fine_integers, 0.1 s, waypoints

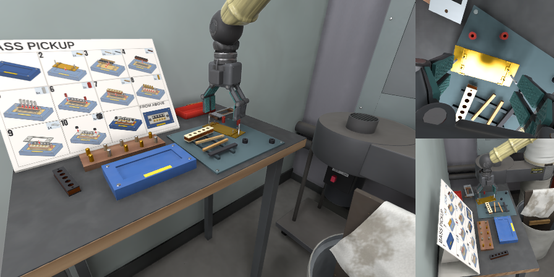R 798 -585 59, 0 -1 -100, -100 3 0, 100. Camera 455 -71 274, 55 -71 -44, -79 -62 1
79822,-58538,5865,21840,-22481,64,9991

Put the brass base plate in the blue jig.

79777,-58606,2814,21840,-22483,62,9991
